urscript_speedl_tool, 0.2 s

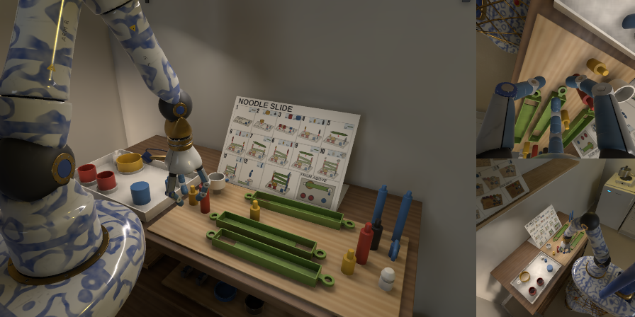R -132 450 688, 2 100 7, 57 -7 82, 39, tips 0 -27 147, 24 13 147, -24 14 147. Base. Camera 554, 0 44 90, 100 0 0

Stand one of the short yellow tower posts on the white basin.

speedl(in_tool([-0.237, 0.015, -0.003, -0.04, -0.01, 0.04]), a=5)
rq_move(185)
set_thumb([0.000, 0.000, 0.000])
set_index([0.000, 0.000, 0.000])
set_middle([0.000, 0.000, 0.000])
set_base([0.000, 0.000, 0.00])
